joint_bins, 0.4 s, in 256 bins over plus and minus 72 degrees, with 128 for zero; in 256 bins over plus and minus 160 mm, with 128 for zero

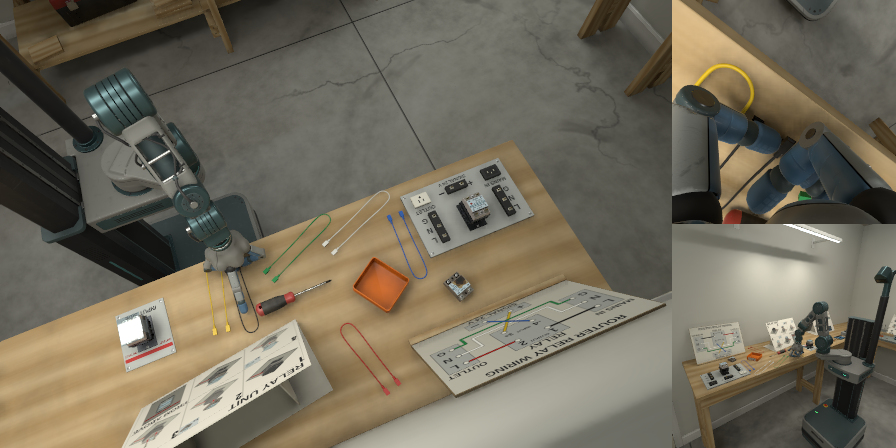R joints 37 39 5 146 3 22 -70, 241 -354 848, -2 -12 -99, 99 -12 0, 16, tips 0 -17 127, -24 0 99, 0 17 127, -125 0 137. Torso joints 573. Base. Camera 441 -802 1996, 7 38 -92, 93 -35 -7

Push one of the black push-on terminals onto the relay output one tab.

128 128 128 128 128 128 128 12 128 132 131 128 128 128 128 126 130 127 128 126 128 128 128 128
